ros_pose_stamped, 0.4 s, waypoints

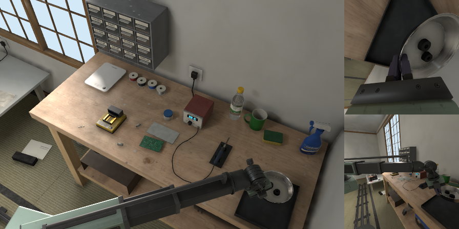R 485 -673 1001, 19 -29 -94, 52 -79 34, 7. Base. Camera -168 -477 2186, 62 17 -76, 27 -96 0
pose: {position: {x: 0.4852, y: -0.6730, z: 1.0015}, orientation: {x: 0.944, y: 0.282, z: 0.049, w: 0.167}}
gripper: {position: 0.0066}
base: {forward: 0.0000, left: 0.0000, turn_left: 0.000}

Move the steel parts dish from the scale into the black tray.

pose: {position: {x: 0.4856, y: -0.6735, z: 0.9671}, orientation: {x: 0.944, y: 0.282, z: 0.048, w: 0.164}}
gripper: {position: 0.0000}
base: {forward: -0.0001, left: -0.0003, turn_left: 0.000}
